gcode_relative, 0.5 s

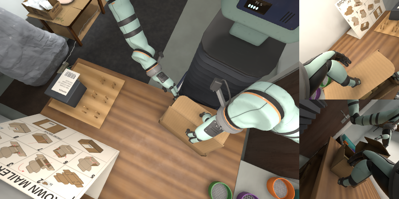R 390 -140 68, 13 38 -92, 22 89 40, 51, tips 12 8 105, 17 72 105, 3 71 105. L 488 -6 203, -30 -22 -93, -95 7 30, 50, tips 13 -8 105, 18 -71 105, 4 -71 106. Base. Camera 633 -72 662, -27 -20 -94, -56 83 -2

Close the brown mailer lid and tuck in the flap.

T1 G91 G1 X-0.1 Y0.3 Z0.1 A0.0 B0.0 C0.0 S50.2
T1 M100 (index) 0.1 -1.0 -0.1
T2 G91 G1 X-27.0 Y2.4 Z-36.7 A0.6 B-5.6 C-0.4 S25.6
T2 M100 (thumb) 0.4 -7.7 -0.2
T2 M100 (index) 0.0 4.7 0.0
T2 M100 (middle) 0.0 4.4 -1.0
